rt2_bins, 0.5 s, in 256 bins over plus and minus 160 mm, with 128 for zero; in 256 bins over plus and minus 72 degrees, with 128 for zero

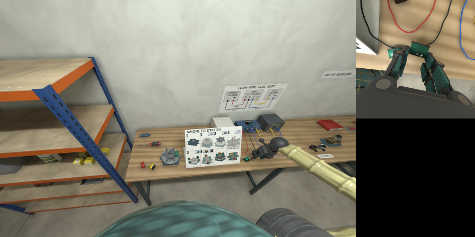R 481 -704 81, 26 -7 -96, -24 -97 0, 39. Base. Camera 132 -26 879, 73 -15 -66, -21 -98 -1

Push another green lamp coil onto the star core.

0 132 202 186 122 147 105 188 128 128 128
